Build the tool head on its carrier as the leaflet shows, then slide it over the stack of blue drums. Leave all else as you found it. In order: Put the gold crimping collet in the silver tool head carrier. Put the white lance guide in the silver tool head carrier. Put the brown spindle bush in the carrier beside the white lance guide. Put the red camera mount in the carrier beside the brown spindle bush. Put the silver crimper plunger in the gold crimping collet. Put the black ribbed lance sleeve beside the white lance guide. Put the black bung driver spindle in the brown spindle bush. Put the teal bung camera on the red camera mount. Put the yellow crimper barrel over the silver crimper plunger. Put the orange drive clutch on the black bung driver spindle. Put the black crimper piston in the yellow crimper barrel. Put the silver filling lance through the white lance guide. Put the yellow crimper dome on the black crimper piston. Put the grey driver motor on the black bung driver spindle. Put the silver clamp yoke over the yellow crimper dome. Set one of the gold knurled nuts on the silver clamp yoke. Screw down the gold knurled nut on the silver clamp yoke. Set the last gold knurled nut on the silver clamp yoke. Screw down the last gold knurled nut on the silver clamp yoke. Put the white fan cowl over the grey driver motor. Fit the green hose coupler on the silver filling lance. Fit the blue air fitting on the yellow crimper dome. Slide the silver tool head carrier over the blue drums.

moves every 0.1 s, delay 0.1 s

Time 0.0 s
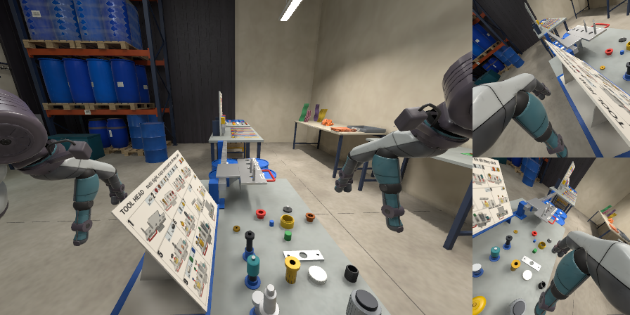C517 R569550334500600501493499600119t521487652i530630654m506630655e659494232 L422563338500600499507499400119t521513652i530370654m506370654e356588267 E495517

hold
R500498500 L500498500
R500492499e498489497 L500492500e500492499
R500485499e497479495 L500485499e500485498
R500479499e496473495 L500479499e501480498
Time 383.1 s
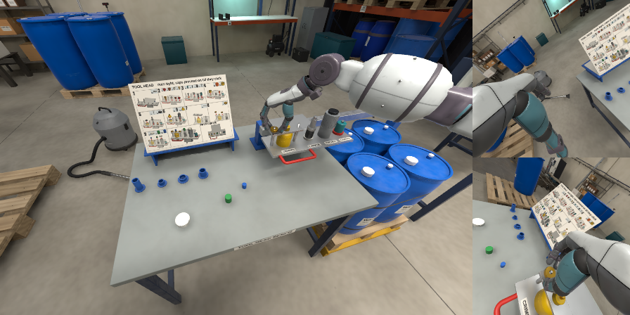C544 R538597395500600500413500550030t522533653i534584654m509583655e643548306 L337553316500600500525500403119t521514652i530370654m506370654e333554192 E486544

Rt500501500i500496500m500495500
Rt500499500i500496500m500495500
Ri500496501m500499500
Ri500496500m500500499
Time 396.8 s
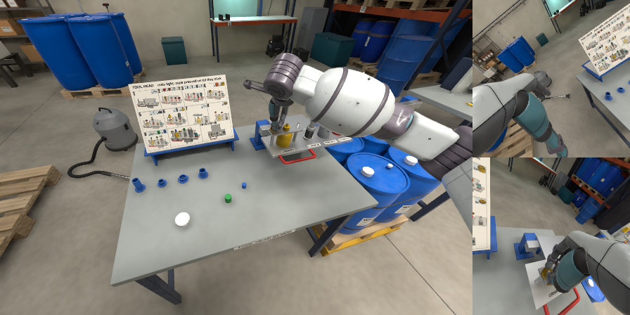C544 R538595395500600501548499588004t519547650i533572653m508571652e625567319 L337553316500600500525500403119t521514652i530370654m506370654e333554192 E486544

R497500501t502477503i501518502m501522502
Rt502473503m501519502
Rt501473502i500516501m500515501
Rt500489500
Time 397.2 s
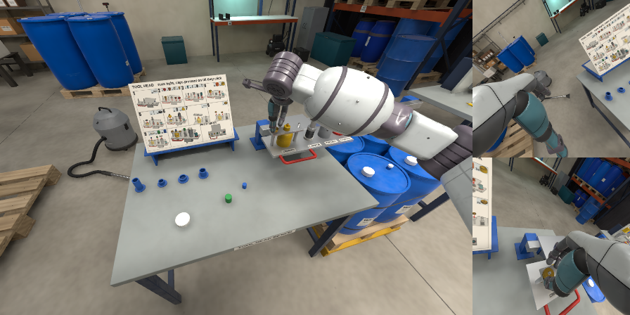C544 R538595395500600500547500588039t521529653i534587654m509589654e625567318 L337553316500600500525500403119t521514652i530370654m506370654e333553191 E486544

R500497500t500498500m500504501
R500493500e500494501
R500487500e500491502
R500482499t500501500
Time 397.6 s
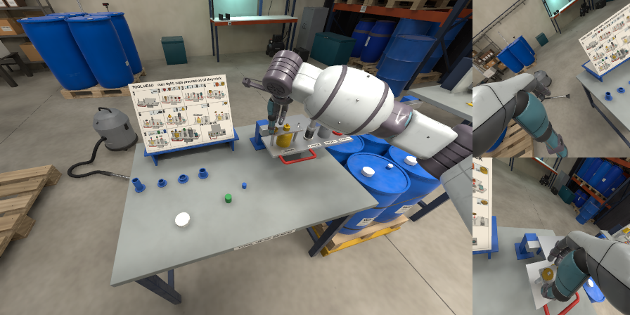C544 R538594395500600500547500588057t521519653i533596655m509596655e625566319 L337553316500600500524500403119t521514652i530370654m506370654e333553192 E486544

R501478493500501500500
R502475487
R503475482499502500500e506482500
R503476478499502500500e510471499
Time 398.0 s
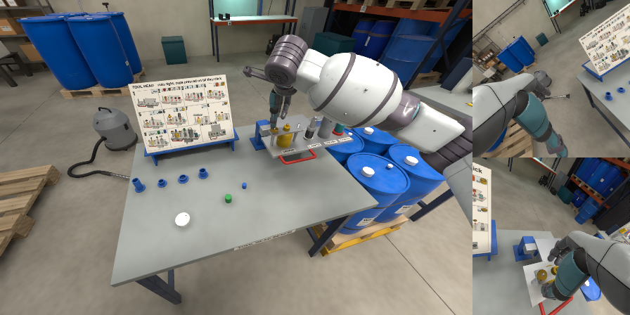C544 R538585392500600501548500588056t521520653i533596655m509596655e625563319 L337554316500600500525500403119t521514652i530370654m506370654e333553191 E486544

R503482480e511473497
R502491486499501499500e507483498
R501497493e504492499
hold
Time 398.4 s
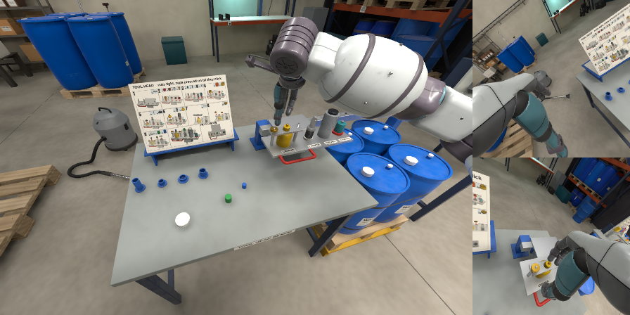C544 R539577384500600500550500587056t521520653i533596655m509596655e629552319 L337553316500600500525500403119t521514652i530370654m506370654e333554192 E486544

hold
R500500500500500500500
hold
hold
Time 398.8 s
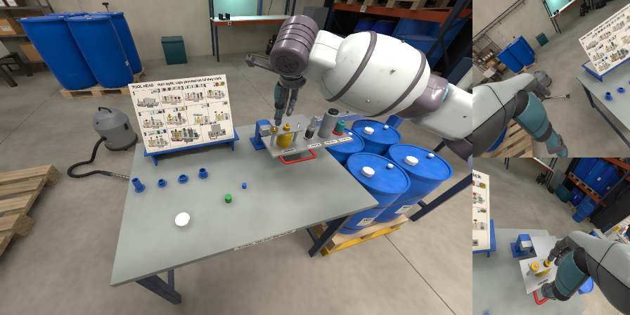C544 R539577384500600500550500586056t521520653i533596655m509596655e629552318 L337553316500600500525500403119t521514652i530370654m506370654e333553191 E486544

hold
R498506495501500500500e501495499
R495513489502500499500e504492498
R491523481504500498500e502500498
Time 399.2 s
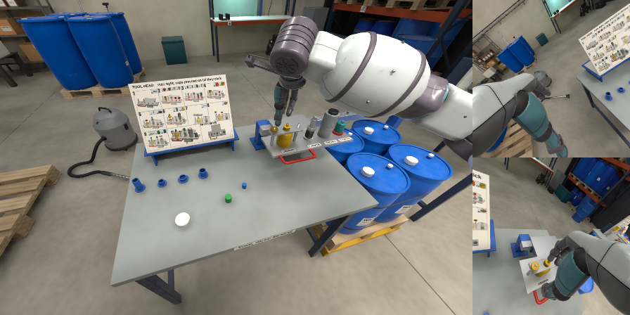C544 R539578383500600501550499586056t521520653i533596655m509596655e630551318 L337553316500600500525500403119t521514652i530370654m506370654e333553191 E486544

R488532475505500497500e500512499
R486540471505499497500e496518500
R486544470506500496500e494520502
R486543470506500496500e489521504
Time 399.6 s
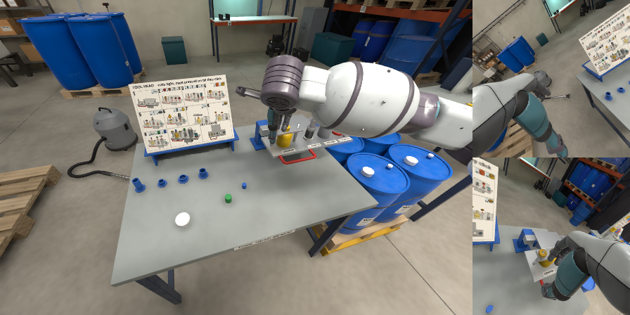C544 R535591373504600508550491586056t521520653i533596655m509596655e630555318 L337554316500600500525500403119t521514652i530370654m506370654e333554192 E486544

R485543469506500496500e488524505
R485544468506500497500e485514508
R485544468506499497500e480493515
R485542469506499496500e472474525
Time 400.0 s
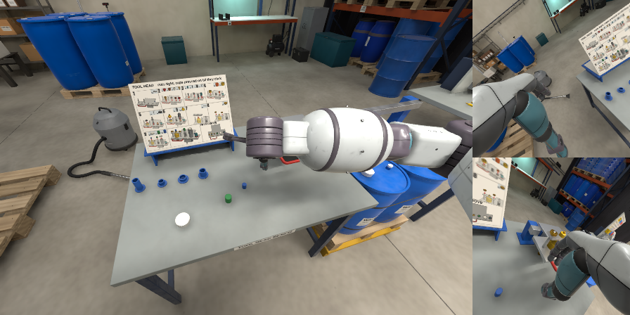C544 R528610360509598517549480585056t521520653i533596655m509596655e624563320 L337553316500600500525500403119t521514652i530370654m506370654e333553192 E486544

R486540470505500496500e460466531
R487539470504500496500e448464534
R487538470504500496500e434464535
R488537471504501496500e423470533
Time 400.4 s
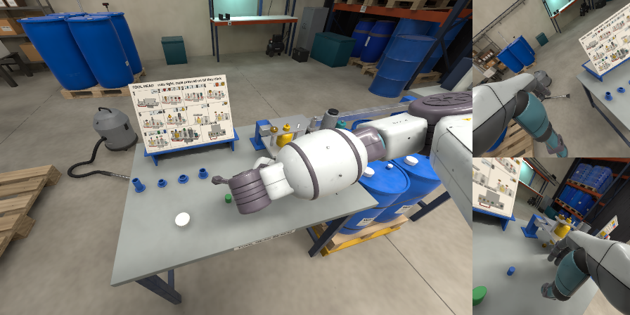C544 R522628348514595527547469583056t521520653i533596655m509596655e608551332 L337553316500600500525500403119t521514652i530370654m506370654e333553192 E486544

R488535472504501496500e415479527
R490531477503501496500e424489519
R492523485503500497500e444496511
R496514491e466500504
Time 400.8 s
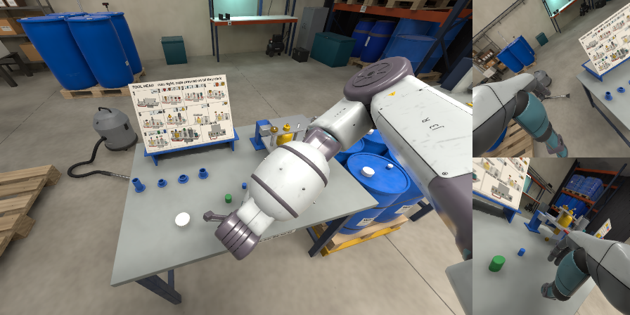C544 R518642337518592535545461580056t521520653i533596655m509596655e576542344 L337553316500600499525499403119t521514652i530370654m506370654e333553192 E486544

R498505496
hold
R500500500
hold
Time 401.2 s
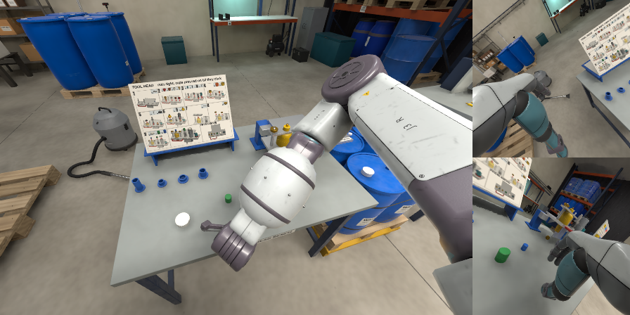C544 R517646334519591536544459580056t521520653i533596655m509596655e567542345 L337553316500600500525500403119t521514652i530370654m506370654e333553192 E486544

hold
hold
hold
R503493505499498500500t500502500i500498500m500497500
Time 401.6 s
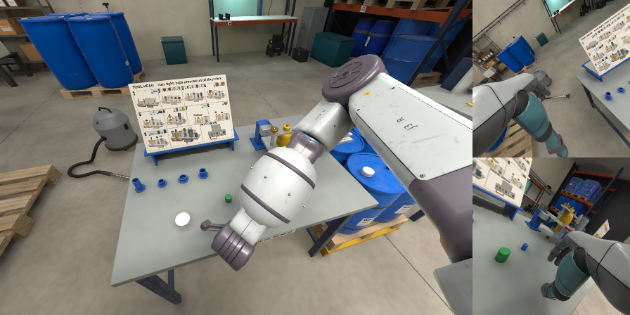C544 R517646334520591535544459580056t521520653i533596655m509596655e567542345 L337553316500600500525500403119t521514652i530370654m506370654e333553192 E486544

R506484511497496500500t500505500i500495500m500494500e529482497
R511474520495493501500t500509500i500491500m500491500e557481489
R517468527494490502500t500511500i500490500m500490500e574471482
R520463531494488502500t500510500i500494500m500494500
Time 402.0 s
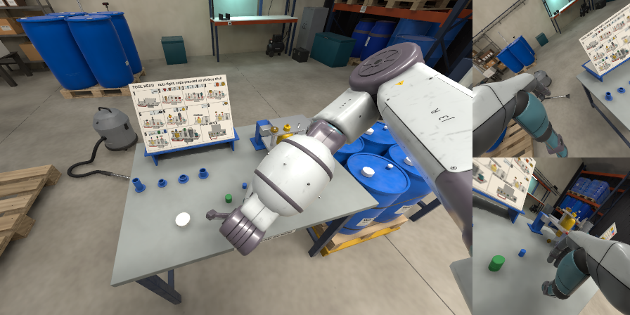C544 R521636342516594531536465586039t522528653i533587655m509587655e588532341 L337554316500600500525500403119t521514652i530370654m506370654e333553191 E486544

R520461533493488502500t500503500i500495500m500494500
R519461534493488502500t500503500i500496500e565451463
R520462534493488502500i500498499m500498499e563459458 Le500501502
R523463534493487502500t501510498i500495499m500495498e563469452
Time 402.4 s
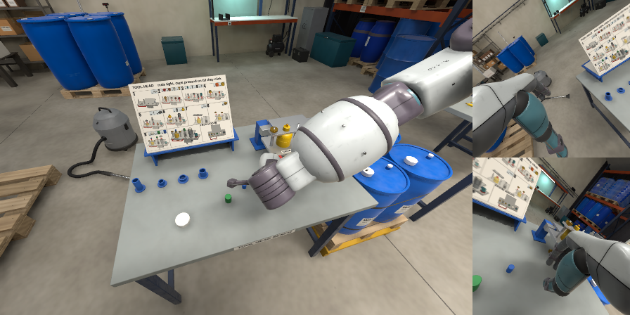C544 R529620356510597524521475595028t522533653i533582654m509581655e615513326 L337554317500600500525500403119t521514652i530370654m506370654e333554191 E486544

R527467533493487502500t500501500i500499500m501500500e562481449
R531471532494488502500t500503499i500499500m500498500
R535477529494489502500t499496501i500502501m500502501e558513449
R539487523494489502500e560534447
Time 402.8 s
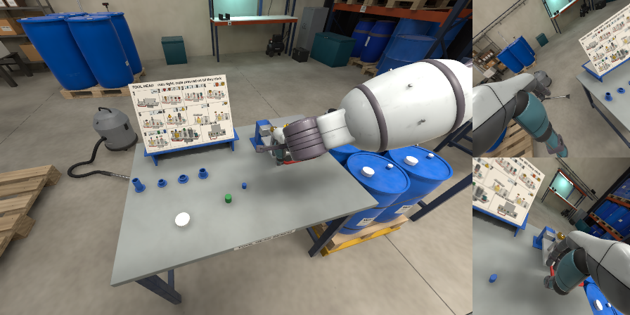C544 R540609368506599516505484599022t522537652i533580654m509579654e633507311 L337553316500600500524500403119t521514652i530370654m506370654e333554192 E486544

R544497518494489502500e553547448
R548506514493489502500t500499500e547549448
R550512511493489502500e538547451
R546515507494490502500e528538459
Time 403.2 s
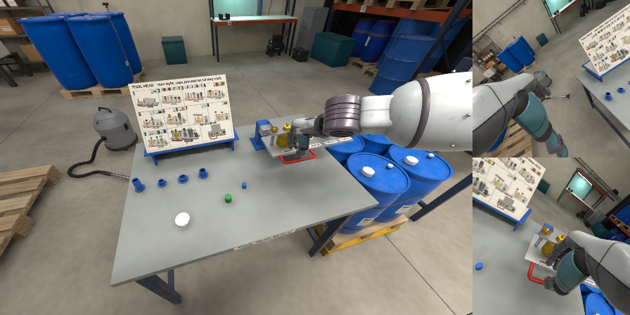C544 R559608374502600506489494599026t521535653i533582655m509581655e655523289 L337553316500600500524500403119t521514652i530370654m506370654e333554192 E486544

R537515505496492502500e518524468
R524514504498494501500e509514482
R511516502499497500500e503509493 Le501502502
R503517500499499500500e500506500 Le500497498
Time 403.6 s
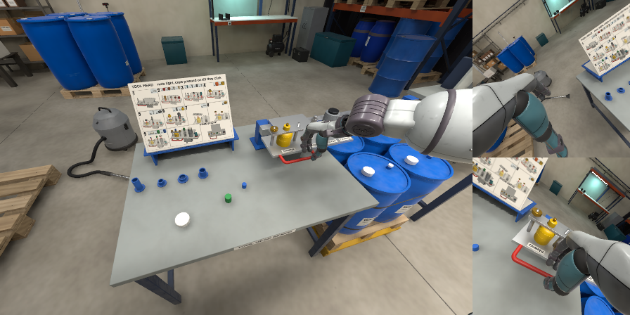C544 R573614376500600501478499598026t521535653i533582655m509581655e663534276 L337553316500600500525500403119t521514652i530370654m506370654e333554192 E486544

R501520500
R501517499
hold
hold
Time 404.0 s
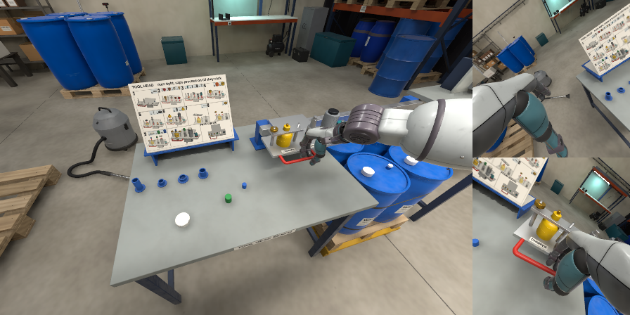C544 R573620376500600500478500598026t521535653i533582655m509579654e663537276 L337553316500600500525500403119t521514652i530370654m506370654e333554192 E486544

Rm500503501
Ri500499500m500502501
Rt500503500i500495499m500497500
Rt500504500i500494499m500496500
Rt500504500i500495500m500495500
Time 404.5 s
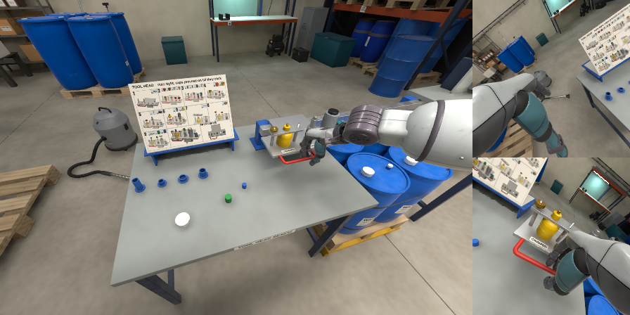C544 R573620376500600500478500598020t522537653i533577654m509577654e663537276 L337553316500600500525500403119t521514652i530370654m506370654e333553192 E486544

Rt500504500i500496500m500501500
Rt500504500i500496500m500501500
Rt500504500i500495500
Rt500504500i500501500
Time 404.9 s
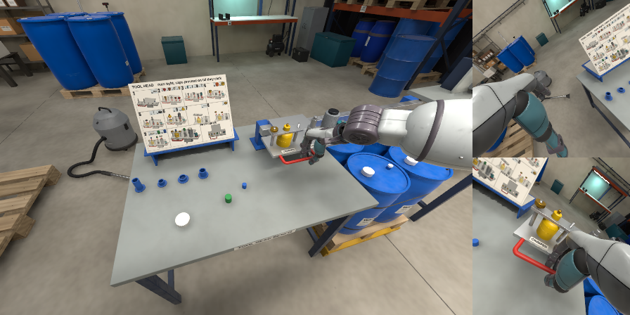C544 R573620376500600500478500598014t522542653i534574655m509577655e663537276 L337553316500600500525500403119t521514652i530370654m506370654e333553192 E486544

Rt500504500i500501500
Rt500504500
Rt499504500
Rt499504500
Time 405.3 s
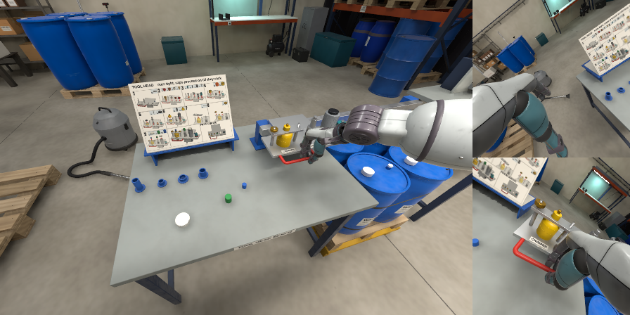C544 R573620376500600500478500598010t521546653i534576655m509578655e663537276 L337553316500600500525500403119t521514652i530370654m506370654e333553192 E486544

Rt500505499i499495499m500497499
Rt502515494i498490496m499491496
Rt503525489i498485495m499486494
Rt504527488i498485494m499486494
Ri498485495
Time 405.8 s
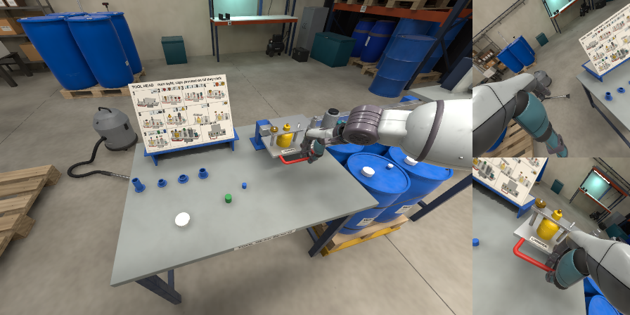C544 R573621376500600500478500598006t522548652i534573654m509575654e663537276 L337553316500600500525500403119t521514652i530370654m506370654e333553192 E486544

R502499501
R506499502
R513499504
R521499506
R531499509
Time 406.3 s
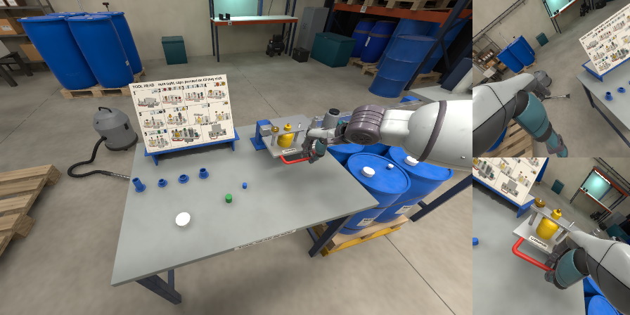C544 R577621377500600500477500597006t525548653i535574655m509575654e665537274 L338554316500600500525500403119t521514652i530370654m506370654e334553192 E486544

R539499512
R545499514t498526488
R548499515
R549499515
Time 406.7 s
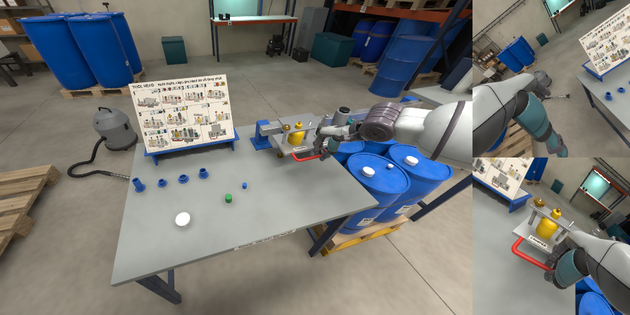C544 R590621381500600500477500597006t526548652i535574655m509575654e667539269 L337553316500600500524500403119t521514652i530370654m506370654e333553192 E486544

R549499514
R548499514
R546499514t497526489
R542498512
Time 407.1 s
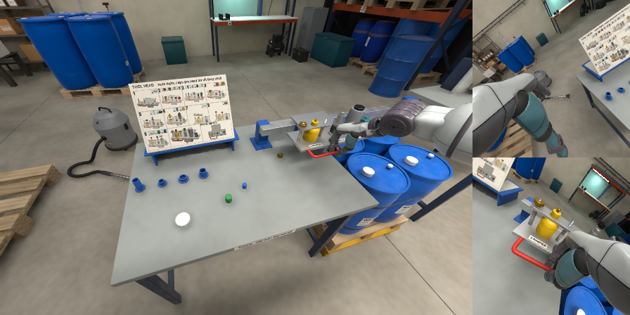C544 R608621385500600499477501597006t526548652i534573655m509575654e669541263 L337553316500600500525500403119t521514652i530370654m506370654e333553192 E486544

R536499510
R528499508
R521498506
R513498504501501500500
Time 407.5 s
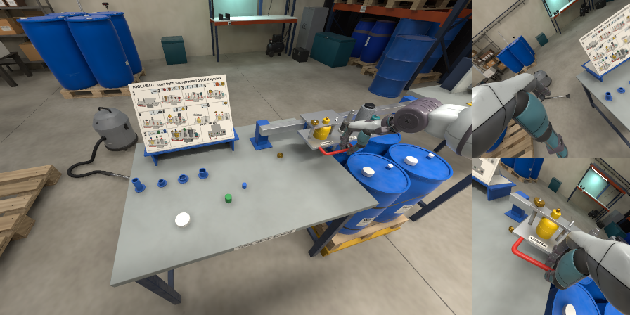C544 R619621389500600499477501597006t525548652i534573655m509575654e669541261 L337553316500600500525500403119t521514652i530370654m506370654e333553192 E486544

R508499502
Rt497526489m499488495
hold
hold
R502498500t497519493i498490497m500492497
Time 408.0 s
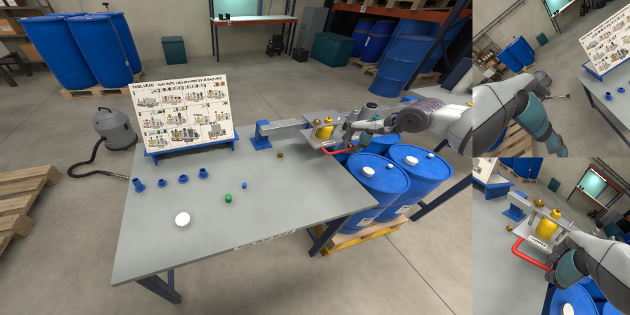C544 R621621389500600500478500597006t524548652i534573655m509575654e669541261 L337553316500600500525500403119t521514652i530370654m506370654e333553192 E486544

R500498499t499505498i499497499m500497499
Rt501500500i500501500m500500499
Rt501499500m500500499
Rm500500499
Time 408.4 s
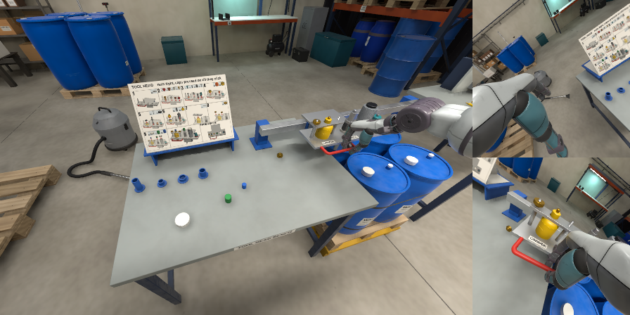C544 R621621389500600500478500598009t524547653i534575655m509577654e669541260 L337553316500600500525500403119t521514652i530370654m506370654e333553191 E486544

Rt500499500i500500499m499500500
R500495499t500497500i500503500m500503500
R501490498t499489500i500507499m500507500
R501484498t498486500i499510499m500512500
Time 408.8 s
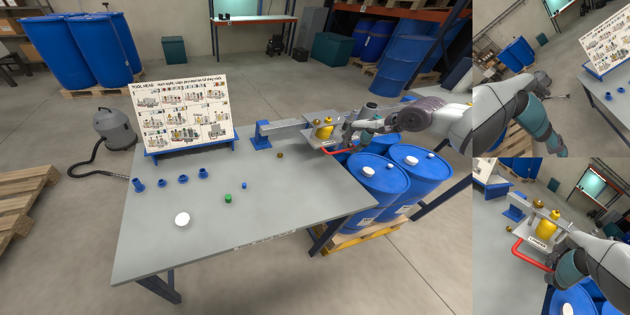C544 R621619389500600500478500598014t524544653i535578655m509579654e669541260 L337553316500600500525500403119t521514652i530370654m506370654e333553191 E486544

R499481497t498486500i499510500m500511500
R492484496500502500500t499488500i499510500m500510500
R483489495499504500500t499488500i500509500m500509500
R471492492499506500500i500507500
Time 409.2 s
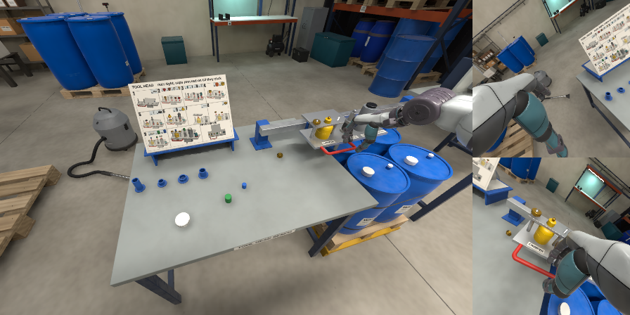C544 R618612387500600500481500598047t522526653i533592654m509595654e670541258 L337553316500600500525500403119t521514652i530370654m506370654e333554192 E486544

R459491489500508500500m500503500
R452490488500510499500m500499500
R449490487499511499500
R448492489499511500500e492491526
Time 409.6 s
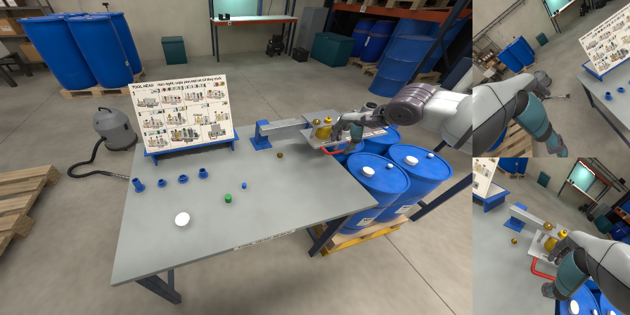C544 R598608382500600500495500600055t521521653i533596654m509597654e668540264 L337553316500600500525500403119t521514652i530370654m506370654e333554192 E486544

R447495492500511500500e487487533 Le500501500
R447499500500510500500e482483545
R449503509499510500500
R454510520499511500500
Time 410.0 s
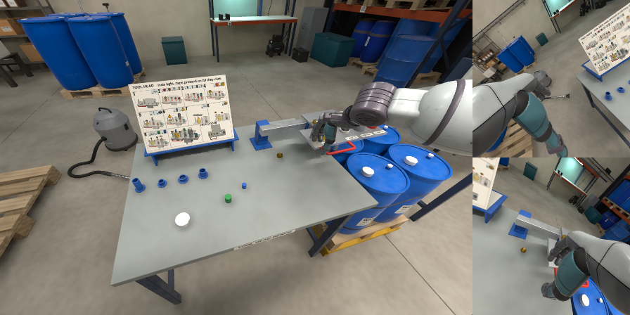C544 R576607382499600500511500599055t521521653i533596654m509596654e661533281 L337554316500600500525500403119t521514652i530370654m506370654e333554192 E486544

R461517530500511499500
R470522538500511499500e462490554
R477525541500511500500e462494548
R482529541500511500500e463500542
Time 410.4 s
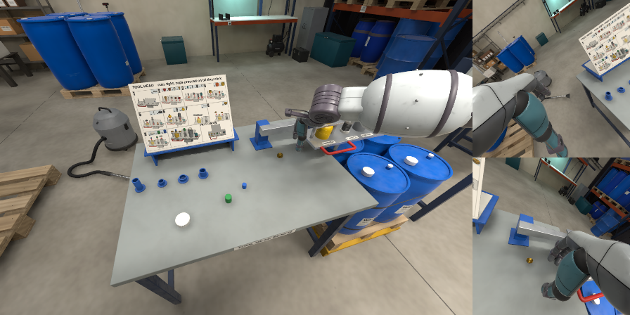C544 R562616397500600499528501596055t521521653i533596654m509596654e645529304 L337553316500600499525500403119t521514652i530370654m506370654e333554192 E486544

R485533538501510500500e462507539
R488539533501510500500e464511534
R491545526501511500500e466518530
R494543518501510500500e472519523
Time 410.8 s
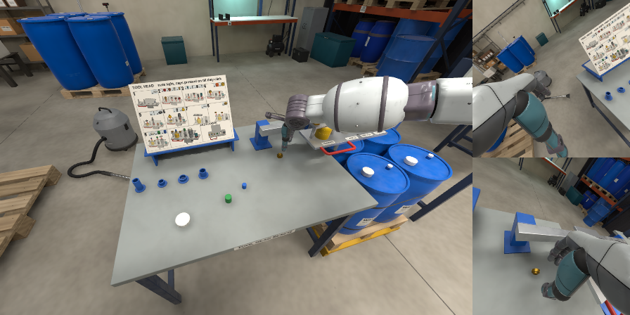C544 R557630410500600499541501591055t521521653i533596654m509596654e633532317 L337554317500600500525500403119t521514652i530370654m506370654e333554192 E486544

R497539510501508500500e481518515
R500528504501505500500
R501517500501503500500
R501506500
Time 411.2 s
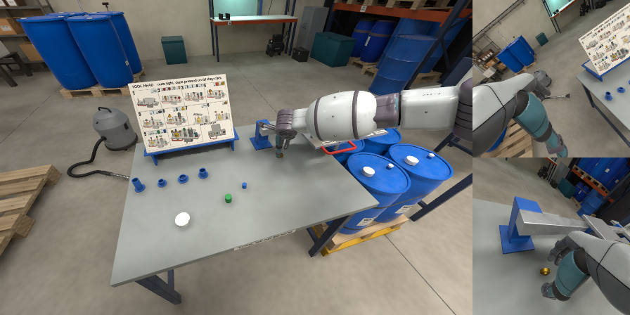C544 R556644414500600499550501587055t521521653i533596654m509596654e623539324 L337553316500600500524499403119t521514652i530370654m506370654e333554192 E486544

hold
hold
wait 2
R501500500500498500500
R502500499500495500500
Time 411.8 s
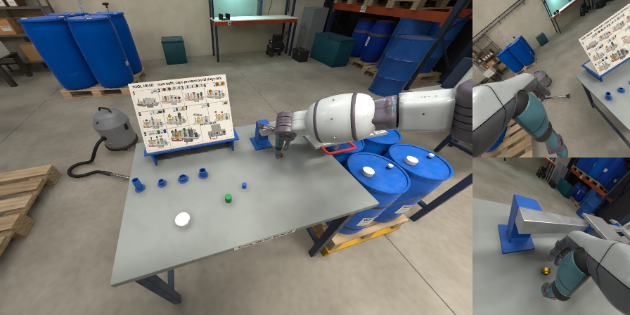C544 R556645414500600500550500586055t521521653i533596654m509596654e623540324 L337553316500600500525500403119t521514652i530370654m506370654e333554192 E486544

R503501499500493500500
R503501499500492500500
R503501499500491500500
R503500500500491500500
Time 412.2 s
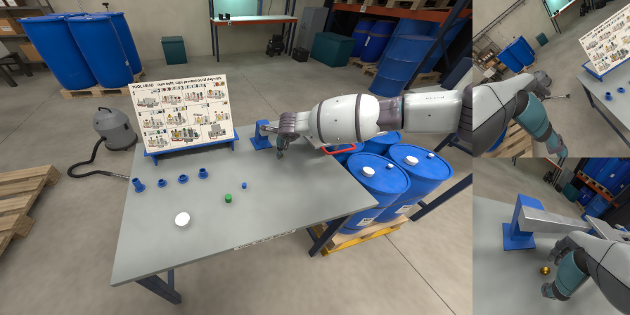C544 R557646414500600500542500591055t521521653i533596654m509596654e625540323 L337553316500600500525500403119t521514652i530370654m506370654e333554192 E486544

R503501500500491500500e506496495
R503501499500491500500
R504500499500491501500
R504502499500491501500
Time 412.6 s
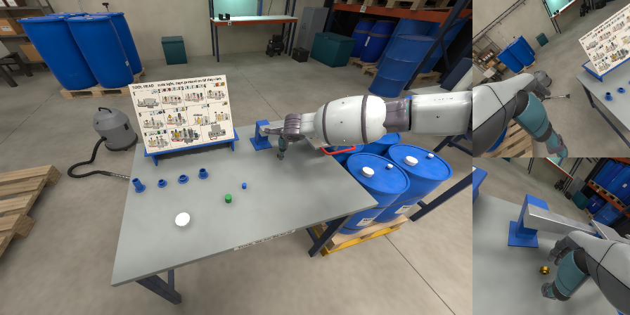C544 R558646414501600500529500596055t521521653i533596654m509596654e628540320 L337554317500600500525500403119t521514652i530370654m506370654e333554192 E486544

R503501500501491501500
R503501500501492500500
R503501499500492500500
R502501499500492500500
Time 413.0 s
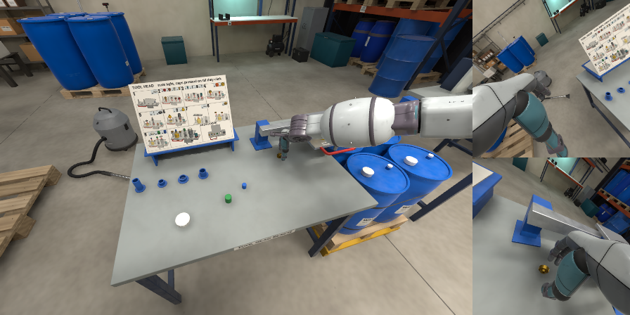C544 R559647413500600500517500599055t521521653i533596654m509596654e632540318 L337554317500600500524500403119t521514652i530370654m506370654e333554192 E486544

R502507500500494500500
R502512500500496501500e499502501
R501513498
R500509497
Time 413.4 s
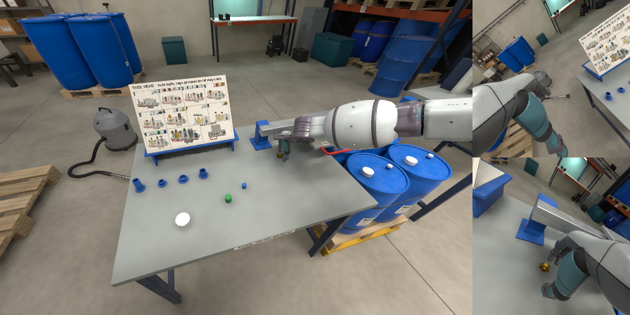C544 R560650413500600500507500600055t521521653i533596654m509596654e633540317 L337554317500600500525500403119t521514652i530370654m506370654e333554192 E486544

R500505494500500500500
R499501493
R499499493
R499499495
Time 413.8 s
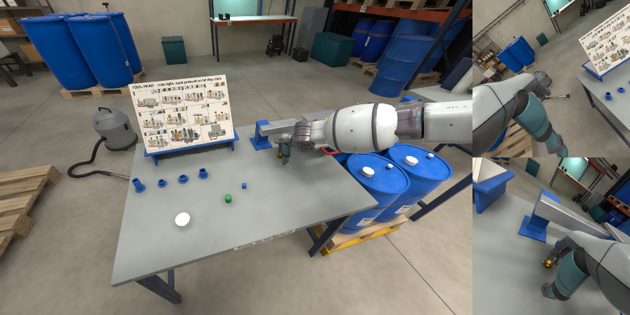C544 R560652411500600500507500600055t521521653i534596654m509596654e633541316 L337554316500600500525500403119t521514652i530370654m506370654e333554192 E486544

R497495499501500500500
R494491503502500500500
R492489506502500500500
R492490506502500499500
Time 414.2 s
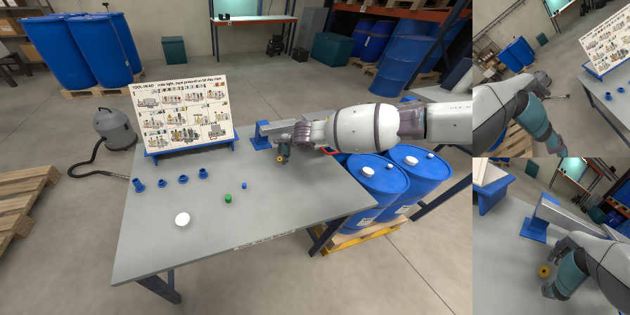C544 R559650410500600502507498600055t521521653i534596654m509596654e634541316 L337554316500600500525500403119t521514652i530370654m506370654e333554192 E486544

R496493504502500499500
R499498501501500500500
hold
R500500500
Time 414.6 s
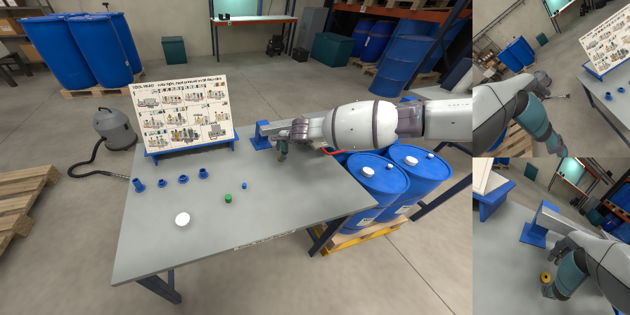C544 R557647412501600504507496600055t521521653i534596654m509596654e633541316 L337554316500600500525500403119t521514652i530370654m506370654e333554192 E486544

hold
hold
hold
R502510500t500503500i500497500m500497500
R504519500t500507500i500493500m500493500e495506504
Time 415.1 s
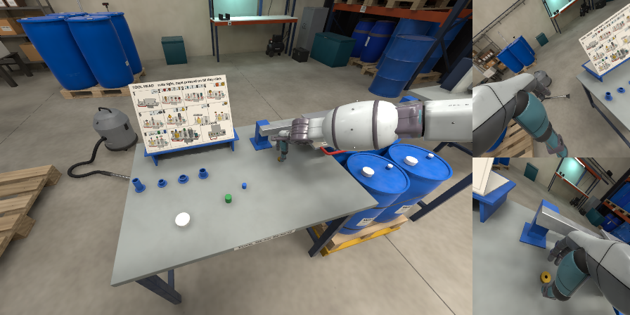C544 R557647412500600504507496600055t521521653i534596654m509596654e633541316 L337554316500600500525500403119t521514652i530370654m506370654e333554192 E486544

R503522500t500505500i500491500m500491500
R501517501t500504500i500496500m500496500
R500510500t500503500i500496500m500496500
Rm500497500
